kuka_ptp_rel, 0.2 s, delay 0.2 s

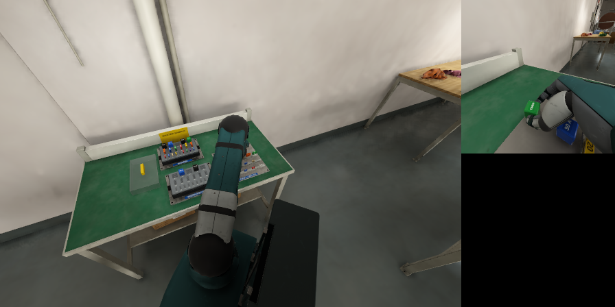R joints 78 62 90 -26 57, 240 -681 836, 59 -34 -73, -51 -86 0, 14, tips 15 27 124, 15 67 125, 7 44 67. Torso joints 666. Base. Head -68 46. Camera -30 98 1618, 26 -64 -72, -93 -38 0

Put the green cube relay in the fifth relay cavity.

GRIP(21.8)
SET_thumb({thumb_x 0.0, thumb_y -1.4, thumb_z 0.0})
SET_index({index_x 0.0, index_y 1.4, index_z 0.0})
SET_middle({middle_x 0.0, middle_y -0.2, middle_z 1.3})
